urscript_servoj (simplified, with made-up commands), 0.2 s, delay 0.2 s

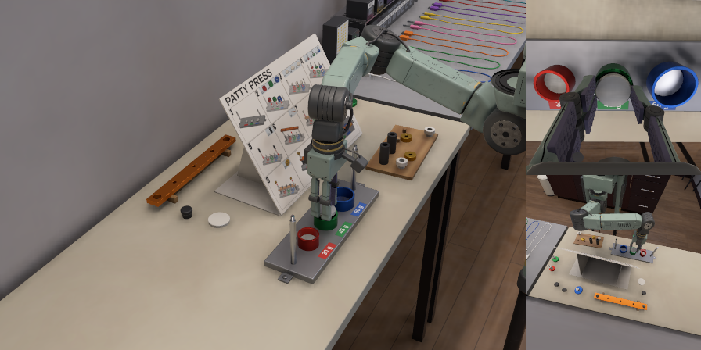R joints 7 107 -80 107 -70 94 -77, 522 351 930, 0 0 -100, 0 -100 0, 42. Torso joints 606. Base. Camera 51 1339 1756, 44 -70 -56, -86 -51 -4
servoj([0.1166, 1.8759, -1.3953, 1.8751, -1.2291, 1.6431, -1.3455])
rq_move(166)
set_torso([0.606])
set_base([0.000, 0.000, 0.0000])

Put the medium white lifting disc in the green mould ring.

servoj([0.1188, 1.8674, -1.4061, 1.8827, -1.2399, 1.6326, -1.3439])
rq_move(172)
